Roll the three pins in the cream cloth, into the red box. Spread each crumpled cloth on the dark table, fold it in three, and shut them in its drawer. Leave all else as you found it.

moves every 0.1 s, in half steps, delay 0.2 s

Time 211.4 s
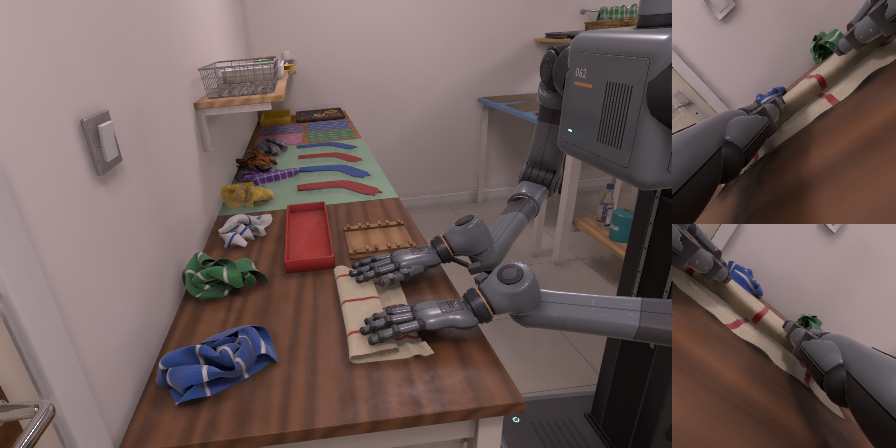C524 R522641462455589497411455493028t558603574i533642598m506653602r478644597e629602528 L526642416456590496589544506029t558397574i533358597m506346600r478356597e643597370

Rm500500498 Lm500502503
Rm500500501 Li500500501
R500500500i500498502m500501501
Rm500500502
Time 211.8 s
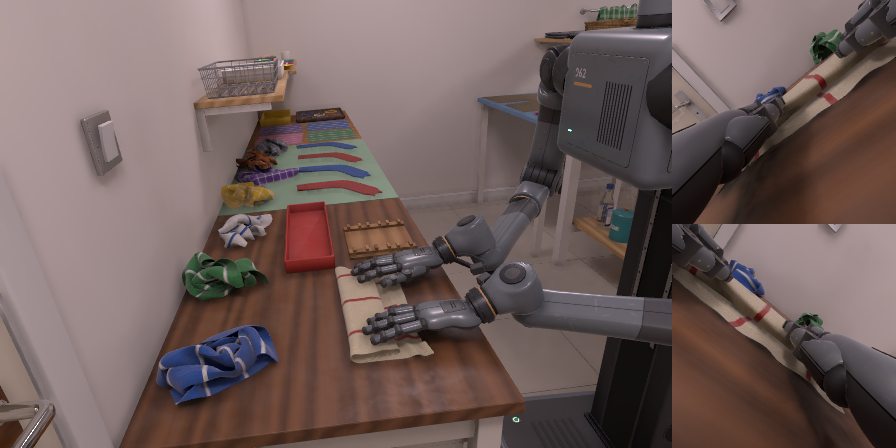C524 R523641462456590497411456493029t558603574i533643595m506654598r478644597e629602529 L526642416456590496589544506029t558397574i533358597m506346600r478356597e643597370

Ri500499503m500498503 Lm500503503
Ri500498503 Li500501500
R496488500 L496490500502500498500i500500499
R490476500500500498500i499495505m500498502 L492476500i500500499m500503503
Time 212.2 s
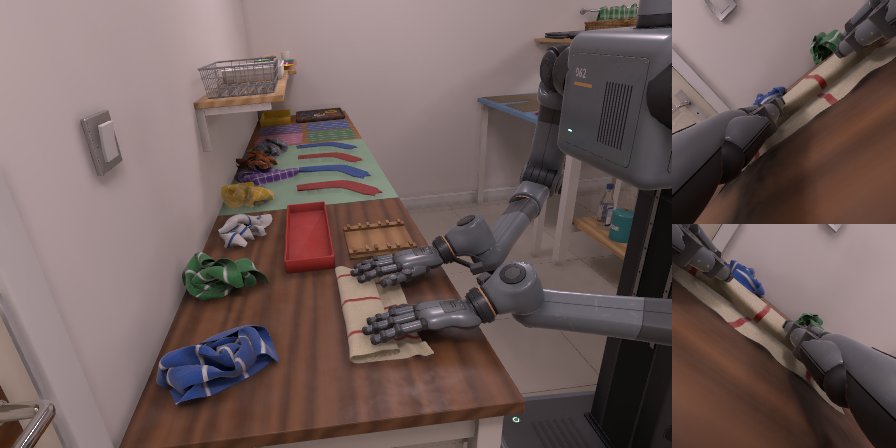C524 R523641462456590497411456493029t558603574i533643596m506654599r478644597e629602529 L526642416456589496589545506029t558397574i533357597m506346601r478356597e643597370

R482476499i500500499 L482474499502500498500
R474484497i500504495 L474482499m500499499
R464490498m500501500 L464490498m500498498
R452494498 L454494496
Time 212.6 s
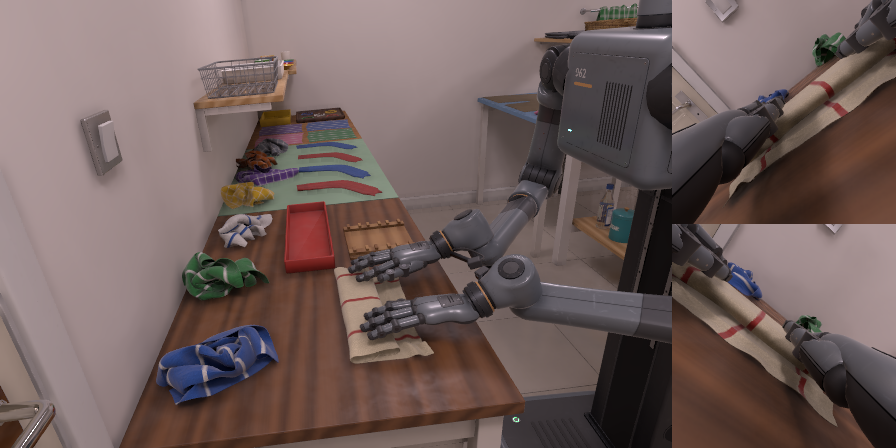C524 R521638462457590497410456493025t558603574i533637603m506652602r478644597e628602528 L525638416456590497590544507027t558397574i533358596m506349604r478356597e642597369

R446498496 L446496496e450502500
R444498495i500503496 L442498495
R448502496m500500499e454494490 L448502496
R454506498 L456506498
